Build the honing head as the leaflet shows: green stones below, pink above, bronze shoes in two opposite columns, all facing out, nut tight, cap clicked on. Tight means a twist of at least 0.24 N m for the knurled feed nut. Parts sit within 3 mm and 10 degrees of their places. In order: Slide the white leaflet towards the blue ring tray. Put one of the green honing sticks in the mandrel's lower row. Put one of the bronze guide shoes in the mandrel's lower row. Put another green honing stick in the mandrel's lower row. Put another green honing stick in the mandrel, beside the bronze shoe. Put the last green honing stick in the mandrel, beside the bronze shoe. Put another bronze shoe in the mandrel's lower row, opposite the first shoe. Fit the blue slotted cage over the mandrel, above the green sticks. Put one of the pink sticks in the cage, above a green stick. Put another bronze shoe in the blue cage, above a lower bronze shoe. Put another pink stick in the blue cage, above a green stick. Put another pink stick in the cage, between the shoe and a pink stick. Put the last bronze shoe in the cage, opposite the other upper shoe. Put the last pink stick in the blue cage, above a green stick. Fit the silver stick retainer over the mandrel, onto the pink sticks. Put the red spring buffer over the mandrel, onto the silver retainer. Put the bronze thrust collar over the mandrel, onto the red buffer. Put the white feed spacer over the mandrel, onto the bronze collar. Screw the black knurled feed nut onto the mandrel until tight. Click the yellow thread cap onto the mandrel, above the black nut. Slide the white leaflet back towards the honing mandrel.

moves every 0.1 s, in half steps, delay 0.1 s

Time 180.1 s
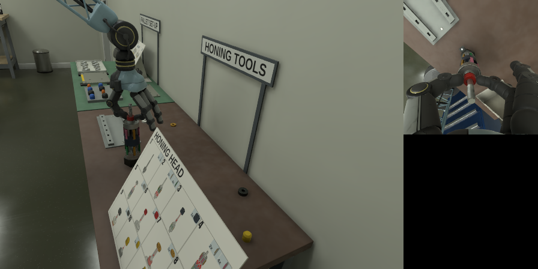C529 R444597447505600499596495474024t500474657i530594676m500521660r470594676e354466403

Rt500495500i500519489r500519489
Rt500498500i500520488r500520488
R500498500t500501500i500519487r500519487
R503494508i500513490r500513490
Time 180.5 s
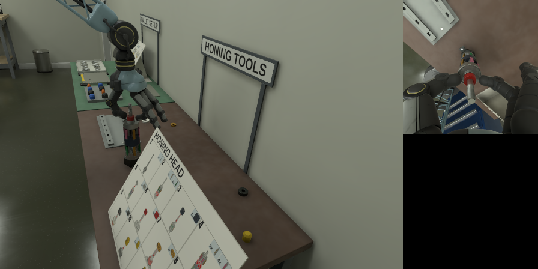C529 R444597447505600499596495474035t500469657i530613666m500527660r470612666e354466403

R506494517502502501500
R513504538502504501500i500505496r500505496
R521514554502504501500
R524526568503506499500
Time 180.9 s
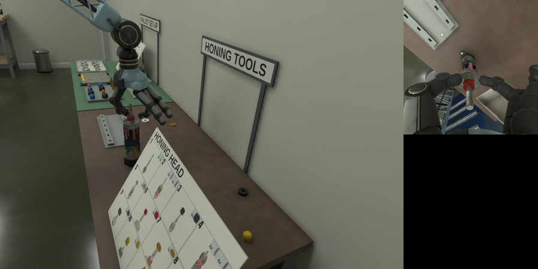C529 R446597453504600500596496472034t500470658i530624657m500528660r470624657e355468406

R525532571503506499500
R527536578504508500500
R529540583505508498500
R532544591505508498500
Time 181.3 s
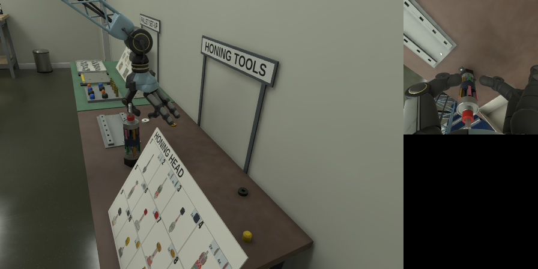C529 R451604470504600501594496467034t500470658i530625657m500528660r470624657e360477418

R534548598505508498500e529568568
R536552603507510499500e531574567
R536554608507510499500e535580562
R537552606507510499500e537584558
